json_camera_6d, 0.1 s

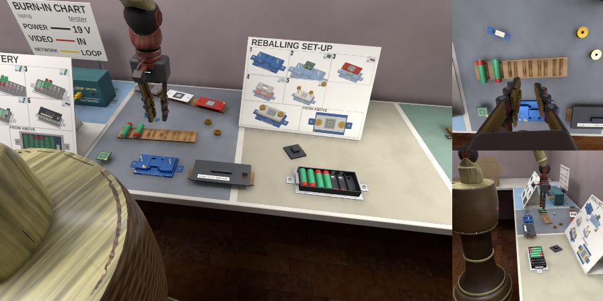R -209 -113 781, -6 72 69, 99 11 -2, 26. Base. Camera 569, 2 -73 -69
{"arm": {"position": [-0.209, -0.113, 0.781], "rotation": [0.090, -0.685, 0.722, 0.994, 0.106, -0.024], "gripper": 0.026}, "base": [0.000, 0.000, 0.000]}

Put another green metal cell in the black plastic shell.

{"arm": {"position": [-0.260, -0.124, 0.797], "rotation": [0.089, -0.687, 0.722, 0.995, 0.098, -0.029], "gripper": 0.026}, "base": [0.000, 0.000, 0.000]}
